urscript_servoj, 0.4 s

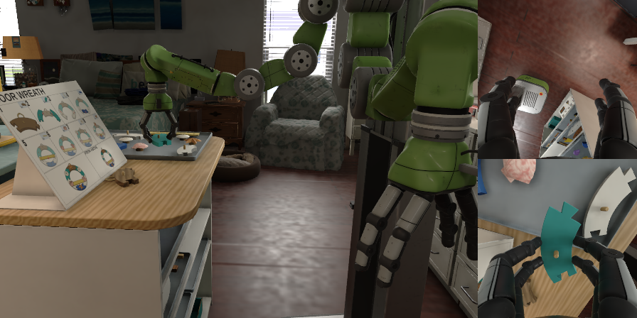R joints 9 15 37 58 55 -142 -144, 574 -276 79, 0 0 -100, -99 -17 0, 45, tips 18 -30 146, 18 31 146, -18 31 146, -18 -31 146. L joints 78 -11 74 50 120 147 -119, 171 619 120, 0 0 -100, 95 33 0, 126, tips 18 74 147, 18 -74 147, -18 -74 147, -18 74 147. Torso joints 772. Base. Camera 437 1027 359, -10 -96 -26, -100 10 1
servoj([0.1580, 0.2682, 0.6437, 1.0071, 0.9631, -2.4771, -2.5062]) # right
rq_move(164) # right
set_thumb([0.018, -0.030, 0.146]) # right
set_index([0.018, 0.031, 0.146]) # right
set_middle([-0.018, 0.031, 0.146]) # right
set_ring([-0.018, -0.031, 0.146]) # right
servoj([1.3619, -0.1936, 1.2930, 0.8656, 2.1013, 2.5722, -2.0704]) # left
rq_move(0) # left
set_thumb([0.018, 0.074, 0.147]) # left
set_index([0.018, -0.074, 0.147]) # left
set_middle([-0.018, -0.074, 0.147]) # left
set_ring([-0.018, 0.074, 0.147]) # left
set_torso([0.772])
set_base([0.000, 0.000, 0.0000])

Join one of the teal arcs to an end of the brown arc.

servoj([-0.0767, 0.2231, 0.6636, 1.0486, 1.0011, -2.5196, -2.6745]) # right
rq_move(194) # right
set_thumb([0.018, -0.020, 0.144]) # right
set_index([0.018, 0.016, 0.143]) # right
set_middle([-0.018, 0.016, 0.143]) # right
set_ring([-0.018, -0.016, 0.143]) # right
servoj([1.3623, -0.1926, 1.2923, 0.8649, 2.1020, 2.5723, -2.0707]) # left
set_base([0.000, 0.000, -0.0001])
